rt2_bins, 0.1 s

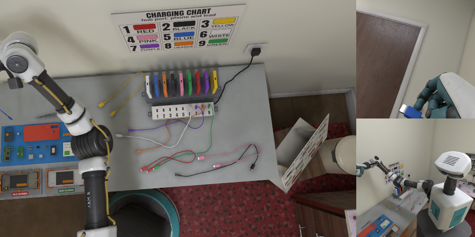R 545 -385 1422, 34 75 -56, 54 34 77, 4, tips 18 33 106, 18 60 109, 6 44 68, -10 41 60, -22 40 54. Base. Camera -57 -508 2091, 9 -14 -99, -88 -47 -1

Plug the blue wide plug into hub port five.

0 128 128 128 128 128 128 255 128 128 128 128 128 128 128 128 128 128 128 128 128 128 128 126 127 118
